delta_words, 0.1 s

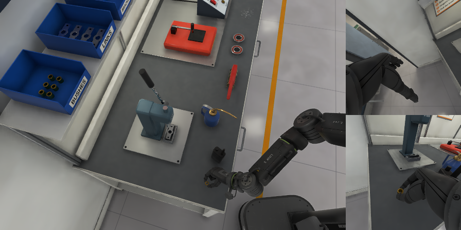R 82 995 164, -47 84 -27, -50 0 87, 4, tips 12 26 105, 13 50 106, 5 37 58, -8 35 51, -18 34 46. L 75 476 -71, 0 100 0, 100 0 9, 81, tips 13 10 103, 18 -89 104, 3 -89 105, -11 -90 102, -24 -88 86. Camera 1058, -6 90 44, 100 6 0

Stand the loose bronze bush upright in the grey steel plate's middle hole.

R left 12 up 68 away 29 tipaway 0 close 4t501507499i501493498m500500500r500500500l500500500 L right 0 tipaway 0
